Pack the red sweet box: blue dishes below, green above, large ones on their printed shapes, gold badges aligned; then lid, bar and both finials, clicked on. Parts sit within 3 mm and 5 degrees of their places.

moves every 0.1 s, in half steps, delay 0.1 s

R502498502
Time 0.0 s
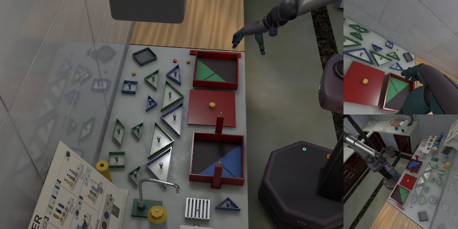C550 R579753550500600500408500538096t515488623i521606624m504606625r487607622l472604602e683660538

Rm500498500
Ri498500500m500481499r500489501l500498501
Ri496500500m500456485r500458494l502476507
Ri495500500m502444462r502436467l506446496
Rm502458456r503448447l507438468
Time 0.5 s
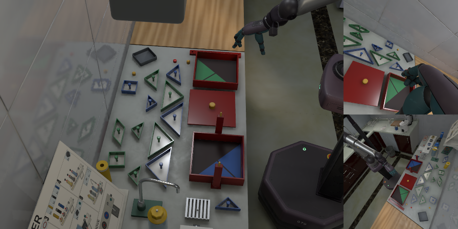C550 R579753551500600500408500538076t515488623i517605624m505553600r488551604l476564606e683660538

Ri498500500m502481468r502475456l504462454
Rr501496479l502488462
Rm500499494l500500484
Rt500501500i500499500m500500495r500501495l501500494
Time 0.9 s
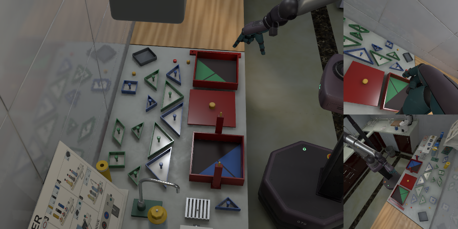C550 R579753551500600500408500538071t515488623i516605624m506543578r490539571l479539562e683660538

R500488502t500511501i499489501
R495470505t500514501i500488501
R474460518500496500500t500515501i500485501
R445462538500494500500t500513500i500487500
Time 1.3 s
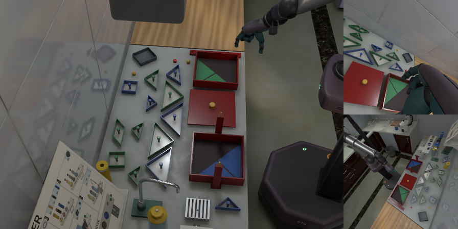C550 R577749552500600500407500537049t515503624i515590625m506543574r490540566l479539559e684660538

R417484557500490500500t500513500i500487500
R399512567498488500500t500513500i500488500
R391540573498488500500t500512500i500488500
R391558573500488502500t500510500i500488500
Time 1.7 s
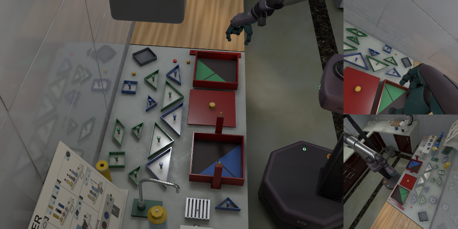C550 R563750560501600500405501532028t515516624i515576625m506543574r490540566l479539559e670661542

R395572572500488502500t500509500i500489500
R397578570500488502500t500509500i500495500
R401584567500488502500t500503500i500496500
R402588565500488502500t500503500
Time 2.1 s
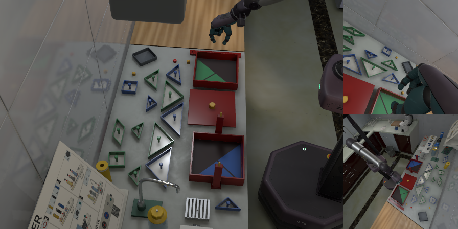C550 R547761571501600500403501526014t515526624i515567625m506543574r490540566l479539559e650667551

R406592562500490502500t500503499i500495499
R408594562500490502500t501512497i502487497m500500498r500500498l500501498
R410598560500490502500t500504499i500495499m500501500r500500499l500501500
R411600558500490502500t501510498i501491498m500500498r500500498l500500499
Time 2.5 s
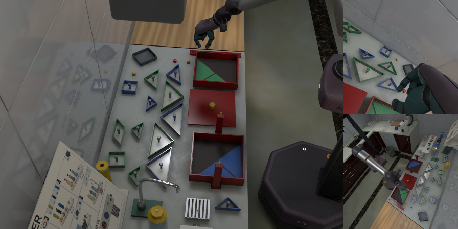C550 R530778582501600500402501520002t516534623i516558624m506544573r490540565l479540558e634679562

R415604557500490502500t499495502i498508502m500500502r500500501l500500501
R417606555500490502500
R421610554500490502500l500500501
R422614550500492502500
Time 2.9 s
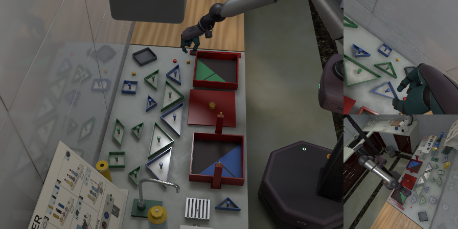C550 R518792590501600500401501515009t515530624i515564625m506543575r490540566l479540559e621696572

R430616545501492504500i500501500
R439618539501494504500
R456608531500494502500
R471588520
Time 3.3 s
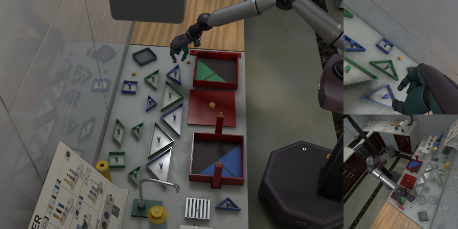C550 R507812597501600500401501510010t515529625i515564625m506544575r490540566l478539559e612717578

R485560510
R494532503500500502500
hold
hold
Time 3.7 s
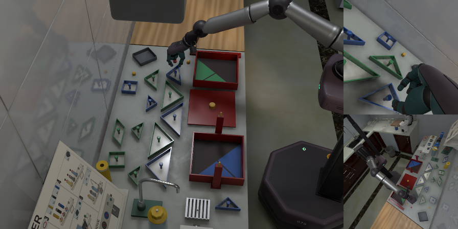C550 R506818598500600500401500510010t515529625i515564625m506544575r490540566l478539559e610724579

hold
hold
hold
hold
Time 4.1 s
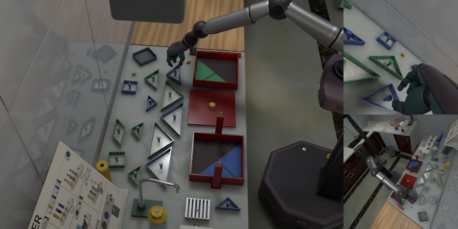C550 R506818598500600500401500510010t515529625i515564625m506544575r490540566l478539559e610725579

hold
R504496501
hold
hold
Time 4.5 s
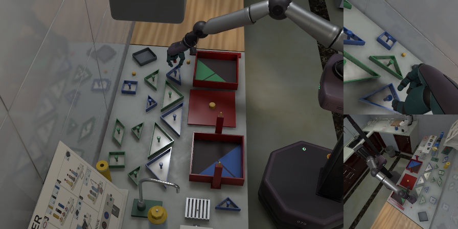C550 R506818598500600500401500510010t515529625i515564625m506544575r490540566l478539559e610724579

R504498499
hold
hold
R502500500
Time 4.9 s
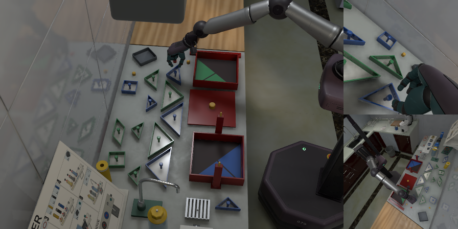C550 R506818598500600500401500510010t515529625i515564625m506544575r490540566l478539559e610724579

R502508500
R502520498
R502536498
R502544498
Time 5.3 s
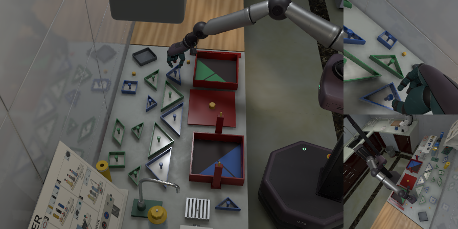C550 R506822597500600500401500510010t515529625i515564625m506544575r490540566l478539559e609726579

R502544500
R504538499t500506500i500495500
R502524500
Rt500506500i500495500
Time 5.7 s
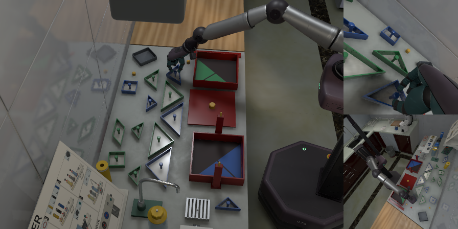C550 R506827597500600500401500510004t515533625i515561626m506543575r490540566l478539559e608730580

Ri500496500
Rt501505498i501495498m500500499r500500499
Rt501509497i501492497m500500497r500500497l501500498
Rt501510497i501492497
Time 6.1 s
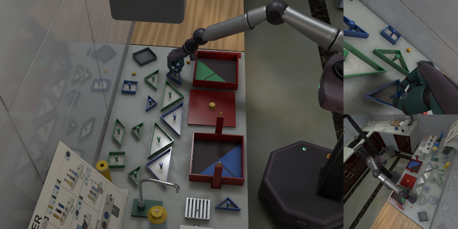C550 R506828597500600500401500510002t515534624i516559625m506544573r490540565l479539558e608731579

Rm500500497r500500497l501500497
Rm500500497r500500497
Rm500500497r500500497l501500498
Rm500500497r500500497l500500498
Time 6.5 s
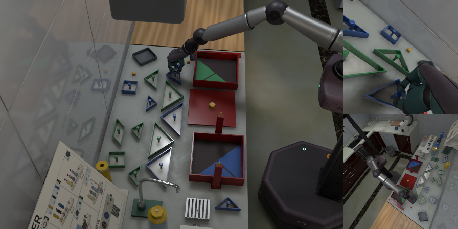C550 R506828597500600500401500510002t515534624i516559625m506544570r490540561l479540555e608731579

R502496500
R502482500m500500497r500501497l500500498
R502462500
R504430497m500500497r500501498l500501498
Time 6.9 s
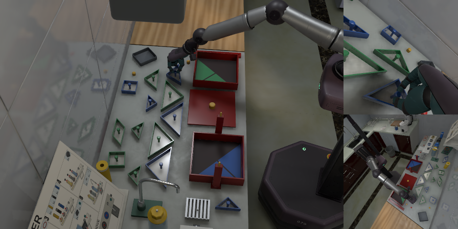C550 R506825597500600500401500510002t515534624i516560625m506544567r490540558l479540553e608730579

R505404491500502500500
R510382474500506500500i502491497m500500497r500501498
R515374451500512500500
R523380424500518500500m500501498r499501499l500501499
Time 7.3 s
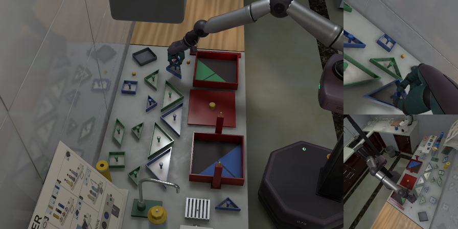C550 R507808593500600500401500514002t515534624i516559625m506544564r490541557l478541552e611716576

R530394401500524500500
R533412384500530500500
R538426373500534500500r500502499
R539436367500536500500
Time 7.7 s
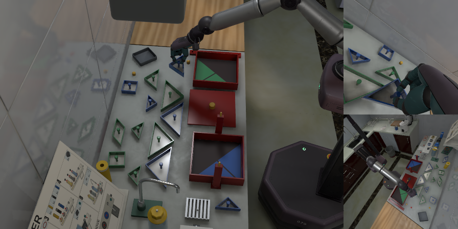C550 R512795575500600500404500529003t515534624i516559625m506545563r490542556l478542551e613698557

R540442363500536500500
R540448361500536500500
R542454358500536500500
R542458356500538498500
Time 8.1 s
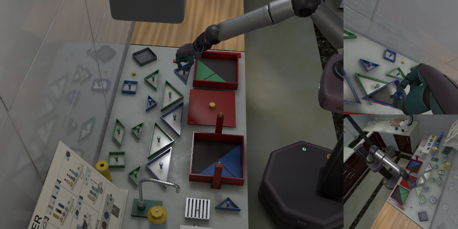C550 R518787553499600499412500547003t515534624i516559625m506545563r490543556l478542551e618690531

R542462356502538498500
R541464354502538500500
R541466354502536500500e545508382
R541468354500536500500
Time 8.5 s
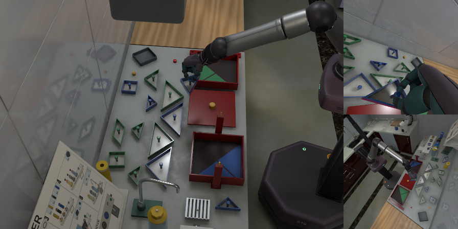C550 R524782530500600500423500564003t515534624i516559625m506545563r490543556l478542551e625689509

R541470354500536500500
R543474354500538500500
R543478352502538500500
R543488354502538498500t502509497i500492498
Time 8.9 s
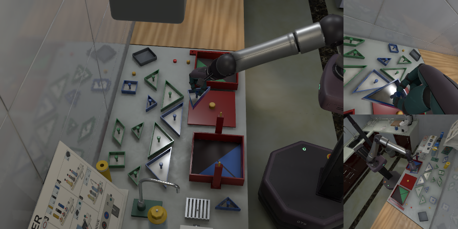C550 R529778508499600500437500578003t515534624i516559625m506545563r490543556l478542551e631692495

R540504361500536498500
R532546390500528498500
R523590426500518500500
R515626461500510500500
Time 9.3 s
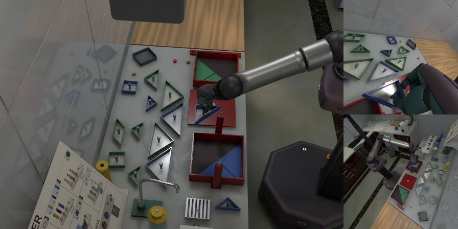C550 R534786491500600500449500586003t516535624i515560626m506545563r490543556l478542551e632700485

R508640483
R505636495
R504620499
R502594502
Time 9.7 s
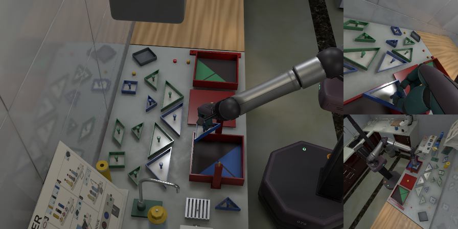C550 R534807490500600500450500587003t516535624i515560626m506545563r490543556l478542551e628711480

R502566502
R502538502
hold
hold
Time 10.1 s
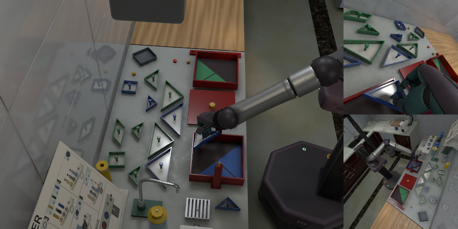C550 R534813490500600500450500587003t516535624i515560626m506545563r490543556l478542551e626716479

hold
hold
R504504499500496500500t500508498i501490497
R504510499500494500500
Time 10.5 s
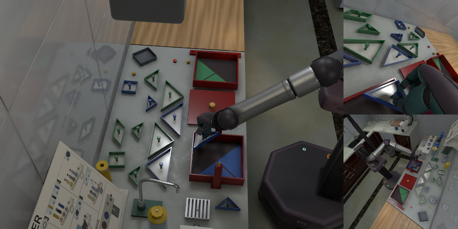C550 R534814490500600500450500586003t516535624i515560626m506545563r490543556l478542551e626717479

R504516499500494500500
R502518502
R501518504
R499518508
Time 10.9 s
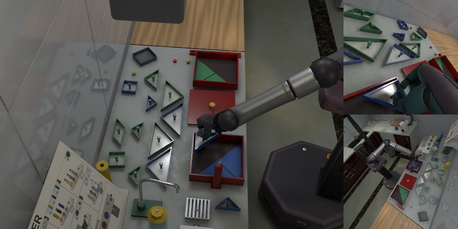C550 R534817490500600500448500585003t515534624i516560626m506545563r490543556l478542551e626718479

R497518508
R495518509
R497518507
R499518504
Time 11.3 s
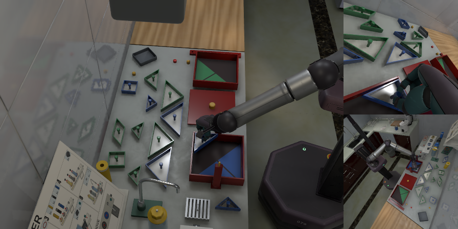C550 R533820491500600500448500585003t515534624i516560626m506545563r490543556l478542551e625720479

R502520502
R504520501
R504522501
R504520501
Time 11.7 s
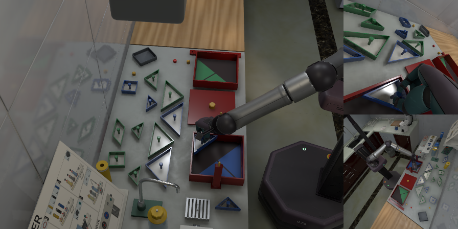C550 R533824491500600500448500585003t515534624i516560626m506545563r490543556l478542551e624723479

R502518500
R502516500
hold
hold
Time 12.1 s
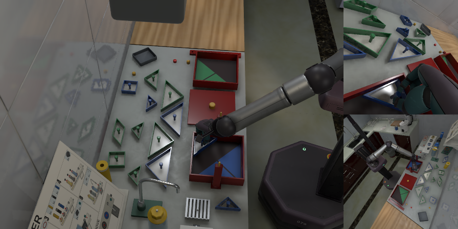C550 R533826490500600500448500585003t515534624i516559626m506545563r490543556l478542551e623725478

hold
R502500502
R502500502500502500500
R500500502500504500500
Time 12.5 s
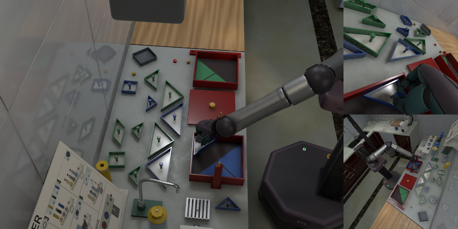C550 R533826491500600500448500585003t515534624i516559626m506545563r490543556l478542551e623725478

R500500502500506500500
hold
hold
hold
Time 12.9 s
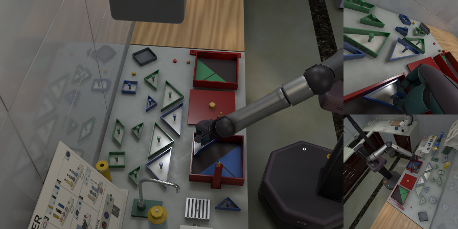C550 R533826491500600500450500587003t515534624i516559626m506545563r490543556l478542551e623725479

hold
R501498504500502500500
hold
R501498504500504500500
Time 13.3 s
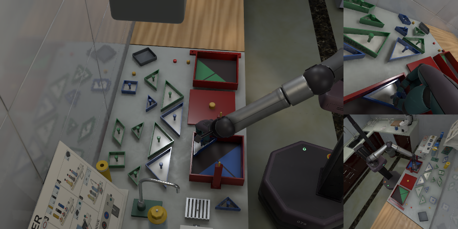C550 R533826491500600500451500587003t515534625i516559626m506545563r490543556l478542551e623726479

R500498502500506500500
hold
hold
hold
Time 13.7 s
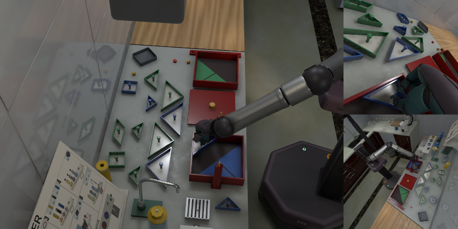C550 R533826491500600500453500588003t515534625i516559626m506545563r490543556l478542551e622726479

hold
Rt501504499i501496499
R502496502t499500500i500499500
Rt500498500i500502500
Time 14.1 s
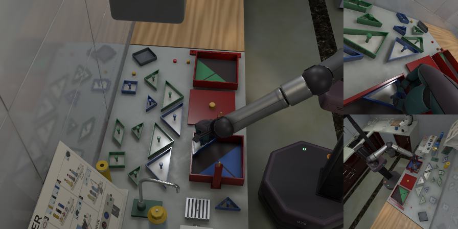C550 R533826491500600500453500588004t514533625i516560626m506545563r490543556l478542551e622726479

R502494502t500496500i499504500
R502482502
R501466504t500501500i499500500
R492446515500498500500t501498500i500502500m500498503r500498504l500499501
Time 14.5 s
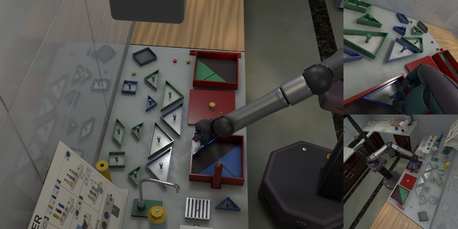C550 R532823491500600500453500588008t514531625i515563626m506545563r490543556l478542551e623725479

R480432531500496500500m500499503r500499504l501498505
R460430556500494500500m500499508r500498507l500499504
R443434579500492500500m500501505r500500504l500499503
R427448598500490500500m500500504l500500502
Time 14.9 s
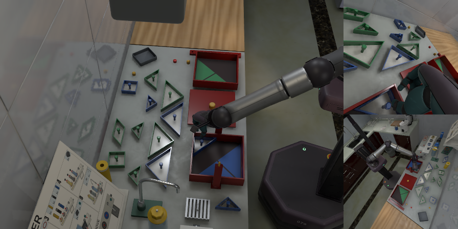C550 R526813500500600500450500587011t515528625i515565626m507544570r490541562l478540556e621719484

R421458607498488502500m500500502r500500502
R417474611498488502500m500500502r500500502l501500502
R417488611500488502500m500500502r500500502
R422512604500488500500m500500502r500500502l500500502
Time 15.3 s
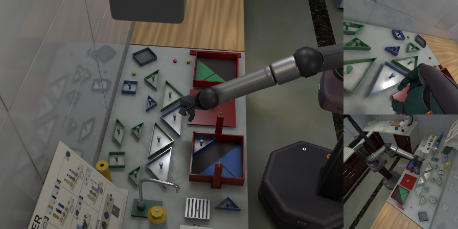C550 R515809514500600500445500584011t515528625i515565626m507544572r490541564l479540558e613719495

R433534593500490500500m500500502l500500502
R451546568m500500502r500499501
R472548543
R488536518
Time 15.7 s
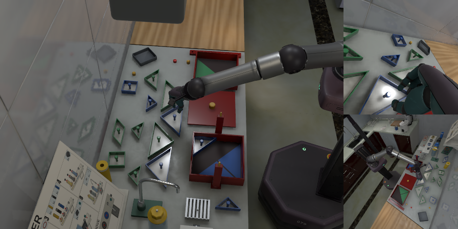C550 R505815526501600500442501581011t515528625i515565626m507543574r490541566l478540559e605727505

hold
hold
R502500502
hold
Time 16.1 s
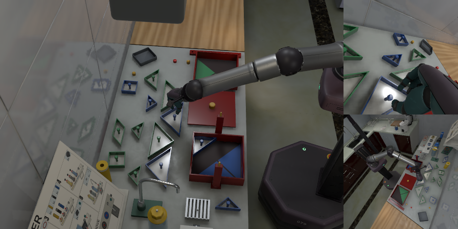C550 R505818527500600500442500581011t515528625i515565626m507543574r490540566l478540559e604729505

hold
R502508502
R502520502500498502500
R503536504
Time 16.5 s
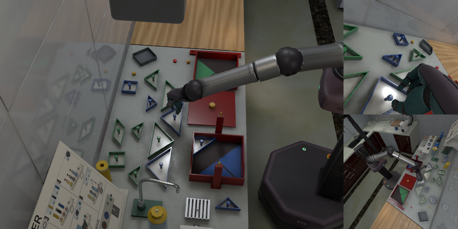C550 R505819527500600500442500581011t515528625i515565626m507543574r490540566l478540559e604730505

R502544502
R502544502
R502536502t500506500i501494500
R502524502
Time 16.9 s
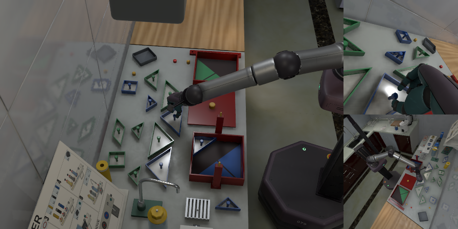C550 R505827527499600500441500581007t515531625i516562626m507543574r490540566l478540559e603735505

Rt500506500i501493500
R504506501t499501500i500493500
Rt500504498i500495498
Rt501509497i501491496m500500497r500500498l501500498
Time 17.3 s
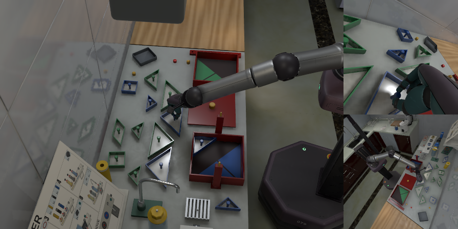C550 R505828527499600500441500581004t515532625i516559627m507543574r490540566l478540559e603736505

Rt501511496r500500497
Rt501511497m500500497l501500497
Rt500509498m500500497r500500497
Ri501491497m500500497r500500497l501500498
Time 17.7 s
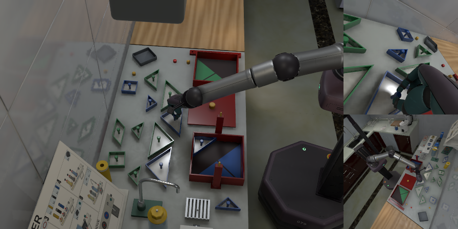C550 R505828527499600500441500581003t515534624i516559625m507544570r490540562l479540556e603736505

Rm500500497l500500498
R502494502m500500497r500500497l500500498
R502480502
R504460499t501509497m500500497r500501497l500501498
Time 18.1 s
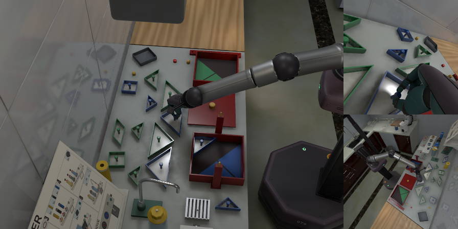C550 R505828527500600500441500581003t515533624i516559625m507544567r490540559l479540554e603735505

R507430495500500500500
R512404488m500500497r500501498l500501498
R523380480
R534366471
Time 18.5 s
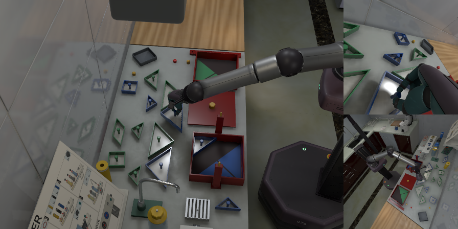C550 R506816526500600500441500581003t515534624i516559625m507544564r490541557l478541552e606726504

R546364459m500501499r499501499l500501499
R557368449
R570378439
R577388430r500502499
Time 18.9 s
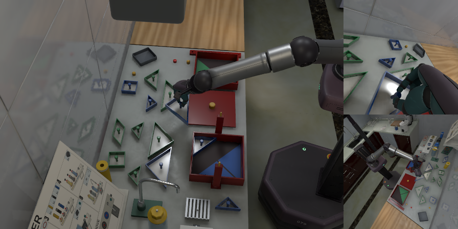C550 R515793517499600500441500581003t515534624i516559625m507545563r490542556l478542551e615710499

R587402420
R594416413
R600430408
R605446404
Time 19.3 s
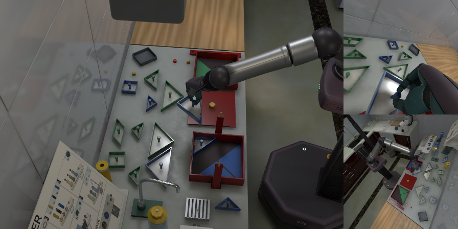C550 R527781505499600500441500581003t515534624i516559625m507545563r490543556l478542551e629697492

R608466399
R610484399
R608508399
R607530403500502498500
